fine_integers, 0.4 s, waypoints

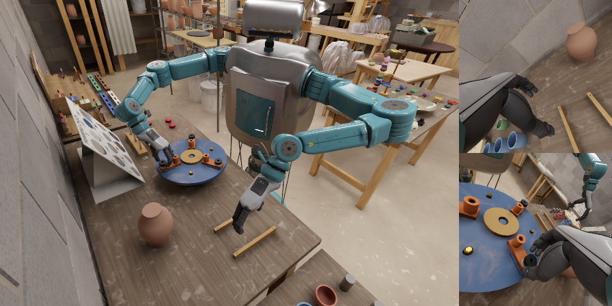R 543 -124 126, -1 0 -100, -22 97 1, 35, tips 16 22 124, 24 72 125, 7 72 125. L 557 301 171, -1 -1 -100, -100 0 1, 78, tips 15 0 124, 24 -93 125, 6 -93 125. Base. Camera 910 509 706, -61 -50 -61, -65 76 3
54262,-12408,12619,3535,-31141,-78,3512,1572,2166,12432,2386,7155,12526,667,7201,12504,55713,30124,17105,22156,-22136,39,7814,1511,-10,12448,2363,-9333,12514,610,-9315,12502,0,0,0

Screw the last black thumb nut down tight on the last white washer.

54325,-12401,12096,-20,-31452,77,2242,1475,2664,12432,2387,6392,12530,666,6438,12507,55732,30137,17076,22155,-22134,41,7841,1506,21,12432,2360,-9353,12512,607,-9334,12503,2,3,1
